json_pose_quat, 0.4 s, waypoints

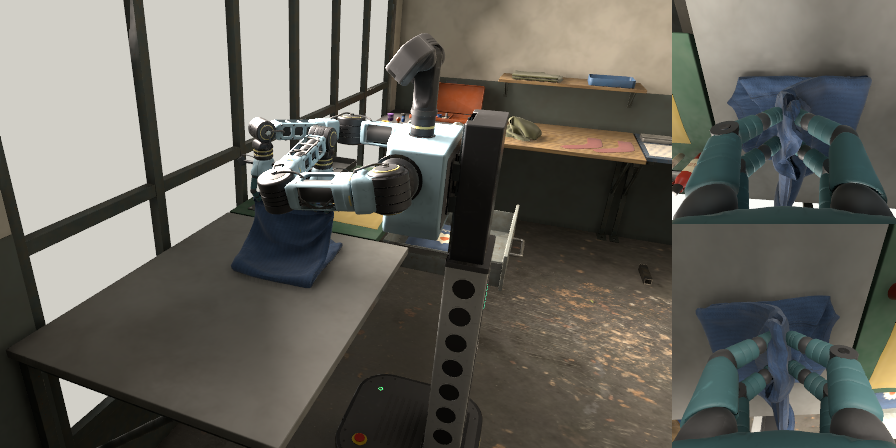R 548 -78 921, 0 -3 -100, -3 -100 3, 3, tips 19 -11 128, 19 8 127, -19 10 128, -19 -8 128. L 352 -76 919, 0 -4 -100, 0 100 -4, 1, tips 18 10 128, 19 -7 127, -19 -8 128, -19 10 129. Base. Camera -182 1288 1512, 31 -86 -40, -94 -35 3
{"right": {"position": [0.548, -0.078, 0.921], "rotation": [0.017, 1.000, -0.014, -0.002], "gripper": 0.003, "thumb": [0.019, -0.011, 0.128], "index": [0.019, 0.008, 0.127], "middle": [-0.019, 0.010, 0.128], "ring": [-0.019, -0.008, 0.128]}, "left": {"position": [0.352, -0.076, 0.919], "rotation": [0.001, 0.002, -1.000, 0.018], "gripper": 0.001, "thumb": [0.018, 0.010, 0.128], "index": [0.019, -0.007, 0.127], "middle": [-0.019, -0.008, 0.128], "ring": [-0.019, 0.010, 0.129]}, "base": [0.000, 0.000, 0.000]}

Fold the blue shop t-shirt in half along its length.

{"right": {"position": [0.558, -0.055, 0.921], "gripper": 0.000, "thumb": [0.019, 0.011, 0.116], "index": [0.019, -0.023, 0.106], "middle": [-0.019, -0.023, 0.105], "ring": [-0.019, 0.024, 0.105]}, "left": {"position": [0.363, -0.052, 0.920], "rotation": [0.001, 0.002, -1.000, 0.017], "gripper": 0.000, "thumb": [0.018, -0.012, 0.116], "index": [0.019, 0.024, 0.105], "middle": [-0.019, 0.024, 0.105], "ring": [-0.019, -0.024, 0.104]}, "base": [-0.010, -0.019, 0.000]}
